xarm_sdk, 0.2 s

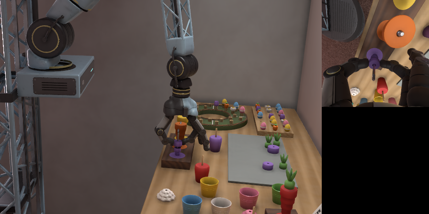R 509 -81 72, -1 0 -100, 97 22 -1, 24, tips 0 -28 157, 30 96 176, 0 20 160, -30 94 176. Base. Camera 416 -1494 636, 2 96 -29, 100 -1 3
arm.set_servo_cartesian([509.1, -81.2, 71.6, -179.7, -0.1, 102.9])
arm.set_gripper_position(137)
arm.move_thumb(0.0, -27.7, 157.4)
arm.move_index(30.3, 95.9, 176.0)
arm.move_middle(0.0, 20.0, 159.7)
arm.move_ring(-30.3, 94.5, 176.1)
base.move(0.0, 0.0, 0.0)

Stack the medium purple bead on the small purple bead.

arm.set_servo_cartesian([508.3, -81.1, 66.8, -179.9, 0.0, 103.0])
arm.set_gripper_position(55)
arm.move_thumb(0.0, -22.6, 155.5)
arm.move_index(30.3, 95.7, 176.1)
arm.move_middle(0.0, 12.1, 156.4)
arm.move_ring(-30.3, 94.1, 176.3)
